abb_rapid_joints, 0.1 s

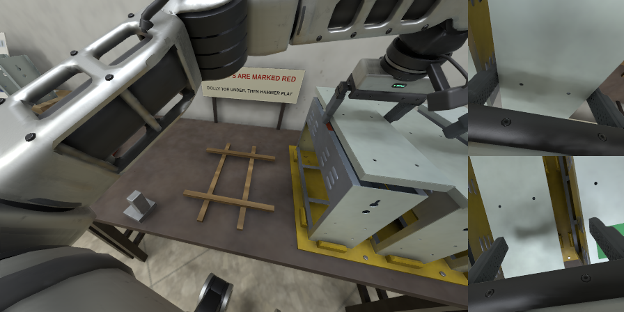R joints 102 57 -72 97 90 -99 28, 493 -286 273, 33 7 -94, 21 -98 0, 110. L joints 114 -11 -96 56 95 -91 78, 514 -91 247, 33 8 -94, -21 98 1, 108. Torso joints 222. Base. Camera 117 33 421, 68 29 -67, 40 -92 0
T_ROB_R: MoveAbsJ [101.7,57.0,-72.1,96.7,90.1,-99.2,28.1], vmax, fine, tool0;
T_ROB_R: g_MoveTo 110.0;
T_ROB_L: MoveAbsJ [113.8,-10.5,-95.6,56.3,95.4,-91.2,78.0], vmax, fine, tool0;
T_ROB_L: g_MoveTo 108.1;
Set_torso [221.6];
Set_base [0.0,0.0,0.0];

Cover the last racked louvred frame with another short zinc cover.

T_ROB_L: MoveAbsJ [113.8,-10.2,-95.5,57.1,95.3,-91.2,78.4], vmax, fine, tool0;
T_ROB_L: g_MoveTo 98.1;
